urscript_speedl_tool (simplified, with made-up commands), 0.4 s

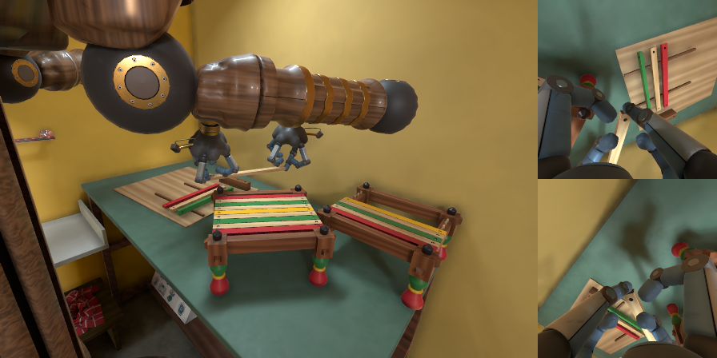R 78 330 974, -6 99 13, -69 6 -72, 16, tips 0 -1 179, 34 0 132, 0 34 132, -34 0 132. L -199 329 844, -14 94 30, -98 -18 8, 16, tips 0 1 179, 34 0 132, 0 -34 132, -34 0 132. Base. Camera 517, 1 37 93, 100 -3 0

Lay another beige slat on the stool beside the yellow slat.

right: speedl(in_tool([0.275, -0.039, -0.061, 0.06, 0.02, 0.53]), a=5)
right: rq_move(254)
right: set_thumb([0.000, 0.000, 0.000])
right: set_index([0.000, 0.000, 0.000])
right: set_middle([0.000, 0.000, 0.000])
right: set_ring([0.000, 0.000, 0.000])
left: speedl(in_tool([-0.016, -0.171, -0.054, 0.15, -0.09, 0.50]), a=5)
left: rq_move(255)
left: set_thumb([0.000, -0.001, -0.003])
left: set_index([0.000, 0.000, 0.000])
left: set_middle([0.000, 0.000, 0.000])
left: set_ring([0.000, 0.000, 0.000])
set_base([0.000, 0.000, 0.000])
